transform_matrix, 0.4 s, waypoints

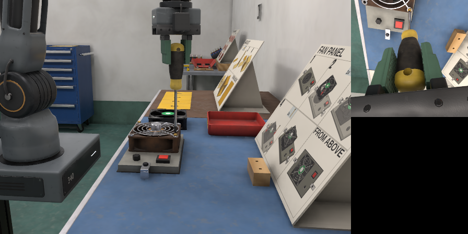R 442 -48 236, 0 -1 -100, 93 36 0, 31. Base. Camera 503 -768 288, -8 97 -25, 100 9 1
matrix: -0.361 0.933 0.004 0.442 0.932 0.361 -0.012 -0.048 -0.013 -0.001 -1.000 0.236; gripper: 0.031
base: 0.000 0.000 0.000

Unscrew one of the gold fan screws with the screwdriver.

matrix: 0.318 0.948 -0.004 0.441 0.948 -0.318 -0.012 -0.048 -0.012 0.000 -1.000 0.236; gripper: 0.022
